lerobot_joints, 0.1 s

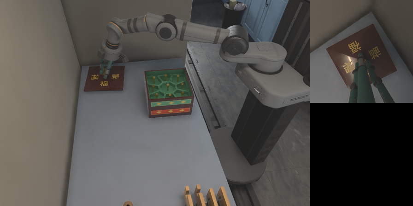R joints 23 8 77 29 -17 64 -48, 739 -377 41, 29 -16 -94, -3 -99 16, 26. Torso joints 742. Base. Camera 792 654 856, -22 -65 -73, -95 31 0
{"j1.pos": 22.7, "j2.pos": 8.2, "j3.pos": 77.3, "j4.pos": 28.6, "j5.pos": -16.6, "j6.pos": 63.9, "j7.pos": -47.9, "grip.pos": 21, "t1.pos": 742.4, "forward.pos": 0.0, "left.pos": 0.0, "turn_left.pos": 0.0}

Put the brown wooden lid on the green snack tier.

{"j1.pos": 21.9, "j2.pos": 9.3, "j3.pos": 74.5, "j4.pos": 31.1, "j5.pos": -16.4, "j6.pos": 64.0, "j7.pos": -48.3, "grip.pos": 14, "t1.pos": 742.4, "forward.pos": 0.0, "left.pos": -0.2, "turn_left.pos": 0.0}
